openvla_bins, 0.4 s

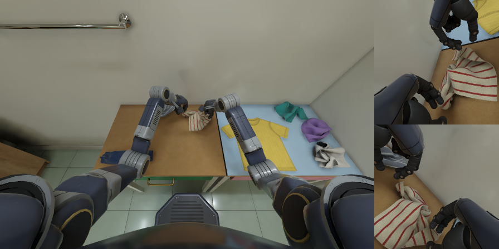R 125 -57 737, 0 57 82, -25 -79 56, 20, tips 15 29 124, 24 64 126, 6 65 126, -10 40 66, -21 39 60. L -38 -78 752, -7 52 85, -72 56 -40, 20, tips 15 -30 124, 24 -64 125, 6 -64 125, -10 -41 66, -21 -39 60. Base. Head 0 54. Camera 1447, 0 -58 -82

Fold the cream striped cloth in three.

118 144 114 127 142 148 54 128 128 128 128 128 128 128 128 128 128 128 128 128 128 128 133 114 163 137 144 160 52 128 128 128 128 128 128 128 128 128 128 128 128 128 128 128 128 128 128 128 128
